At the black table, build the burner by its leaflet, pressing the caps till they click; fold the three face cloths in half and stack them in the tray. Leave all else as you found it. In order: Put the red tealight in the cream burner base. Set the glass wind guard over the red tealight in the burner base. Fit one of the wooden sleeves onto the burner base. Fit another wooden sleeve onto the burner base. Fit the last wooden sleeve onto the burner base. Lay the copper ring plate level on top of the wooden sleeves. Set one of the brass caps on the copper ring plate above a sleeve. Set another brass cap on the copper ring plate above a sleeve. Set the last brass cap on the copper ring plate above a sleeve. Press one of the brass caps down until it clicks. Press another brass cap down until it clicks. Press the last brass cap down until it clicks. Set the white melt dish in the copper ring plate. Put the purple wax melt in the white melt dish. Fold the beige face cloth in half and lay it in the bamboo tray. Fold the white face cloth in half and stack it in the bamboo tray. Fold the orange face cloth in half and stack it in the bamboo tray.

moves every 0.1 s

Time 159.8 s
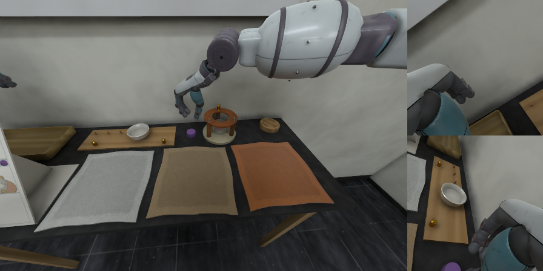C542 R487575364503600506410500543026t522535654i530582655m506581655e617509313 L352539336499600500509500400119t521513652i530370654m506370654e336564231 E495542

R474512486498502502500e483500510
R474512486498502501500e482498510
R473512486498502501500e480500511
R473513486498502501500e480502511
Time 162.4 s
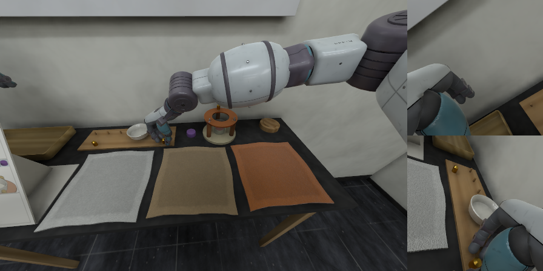C542 R459597351500600500413500550026t522535654i530581655m506581655e593515326 L352539336499600500509500400119t521513652i530370654m506370654e336564231 E495542

Rt500506500i500494500m500495500
Rt500506500i500494500m500495500
Rt500506500i500494500m500495500
Rt500506500i500494500m500495500
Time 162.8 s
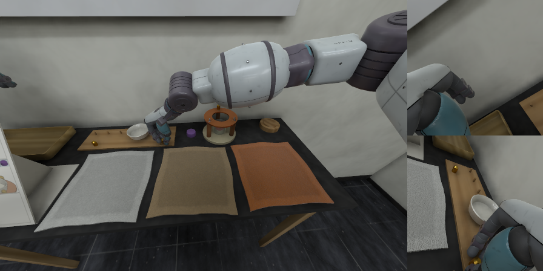C542 R459597351500600500413500550011t522542654i530574655m506575655e593515326 L352539336499600500509500400119t521513652i530370654m506370654e336564231 E495542

Rt500506500i500494500m500495500
Rt500506500i500494500m500494500
Rt500504498i500497499m500499499
Rt500508497i499496498m500498499
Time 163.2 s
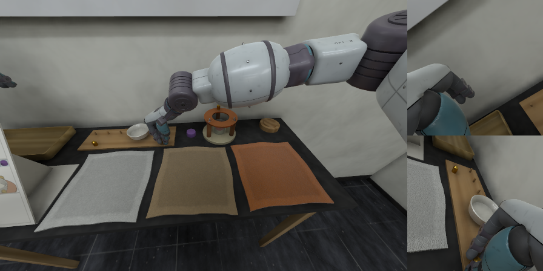C542 R459597351500600500413500550006t522545654i530570655m505572655e593515326 L352539336499600500509500400119t521513652i530370654m506370654e336564231 E495542

Rt501513495i499494497m501497498
Ri499493497m501496498
hold
hold
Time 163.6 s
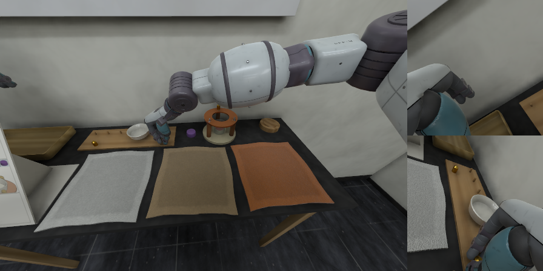C542 R459597351500600500413500550004t522547653i530570654m506572655e593515326 L352539336499600500509500400119t521513652i530370654m506370654e336564231 E495542

R500493500
R501485500
R505479501
R511477501e510487493
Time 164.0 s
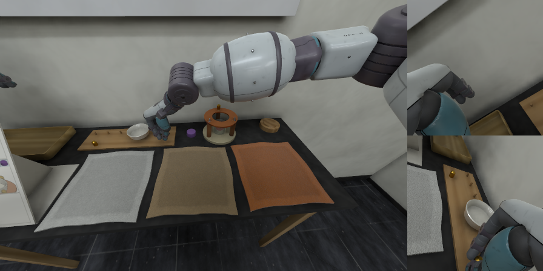C542 R461591351500600501413500550003t522547653i530569654m506573655e594512324 L352539336500600500509500400119t521513652i530370654m506370654e336564231 E495542

R519478503t500510497m500494497e517487490
R524479504e523490488
R527482504e526493487
R526482504
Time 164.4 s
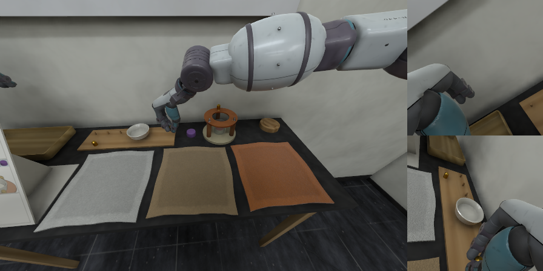C542 R471582353500600501413499550003t522547653i529569654m505572654e603508319 L352539336500600500509500400119t521513652i530370654m506370654e336564231 E495542

R526482503
R526482504
R527482504e522496486
R527483504e522495485
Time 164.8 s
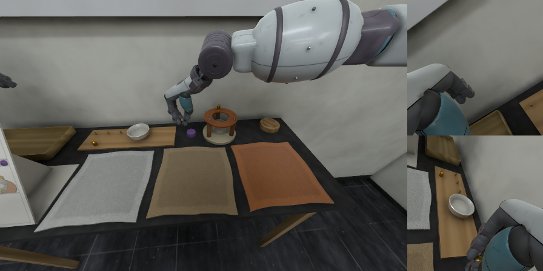C542 R483574354500600501413499550003t522547653i529569654m505572654e614506313 L352539336500600500509500400119t521513652i530370654m506370654e336564231 E495542

R527485504e522497485
R528488504e522499485
R530491504
R531495504
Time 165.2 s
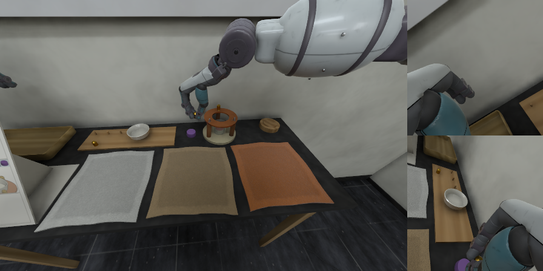C542 R495569356500600501413499550003t522547653i529569654m505572654e624506307 L352540336500600500509500400119t521513652i530370654m506370654e336564231 E495542

R531498505
R531498505e521506484
R532498505e522504482
R532498505e520506483
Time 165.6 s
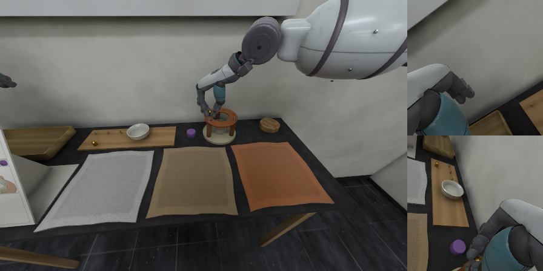C542 R509568358499600501413499550003t522547653i529569654m505572654e634509299 L352539336500600500509500400119t521513652i530370654m506370654e336564231 E495542

R532500505e518507484
R532502505
R531503505
R530504505t499509497i500495498
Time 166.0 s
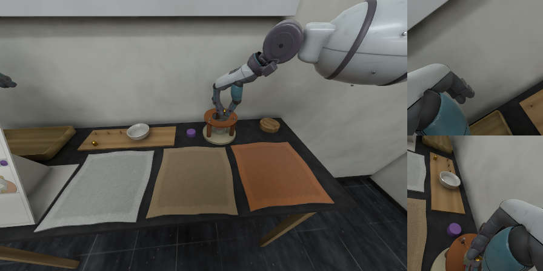C542 R523569360499600500413499550003t522547653i529569654m505572654e643514292 L352539336500600500509500400119t521513652i530370654m506370654e336564231 E495542

R527504504
R523504503e510503488
R517503502e507501491
R511502502
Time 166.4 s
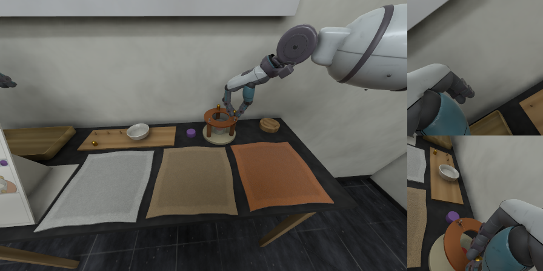C542 R532571361500600500413499550003t522547653i530568654m505572654e648516286 L352539336500600500509500400119t521513652i530370654m506370654e336564231 E495542

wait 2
R500500500
hold
R500500500
R499501500
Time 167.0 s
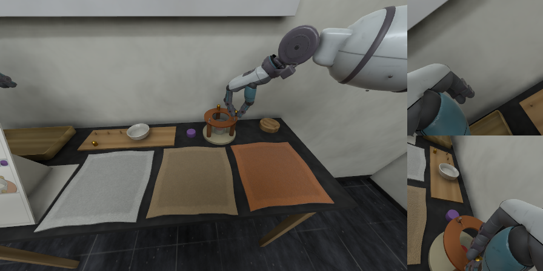C542 R533571361500600500413500550003t522547653i530568654m505572654e649517286 L352539336499600500509500400119t521513652i530370654m506370654e336564231 E495542

R498503499
R498504499
R499504500
R500504500
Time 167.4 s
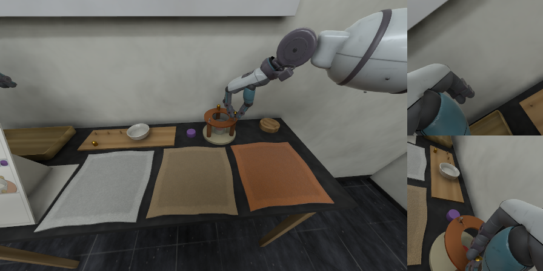C542 R532573361500600500413500550003t522547653i530568654m505572654e649517286 L352539336499600500509500400119t521513652i530370654m506370654e336564231 E495542

R500504500
R500504500
R500503500
R500503500t499509497i500497499m501493497
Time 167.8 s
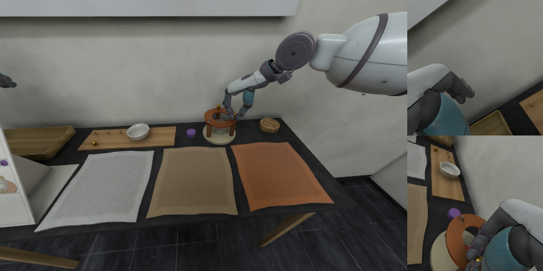C542 R532574361500600500413500550003t522547653i530568654m505572654e649518286 L352539336499600500509500400119t521513652i530370654m506370654e336564231 E495542

R500504500
R500505500
R500504500
hold
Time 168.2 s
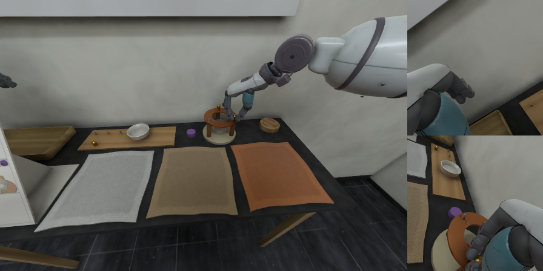C542 R532576361500600500413500550003t522547653i530568654m506572654e649519286 L352539336499600500509500400119t521513652i530370654m506370654e336564231 E495542

hold
hold
Rt499505499i500498500m500497499
Rt500501500i500499500m500499500
Rt500499500i500501500m500501500
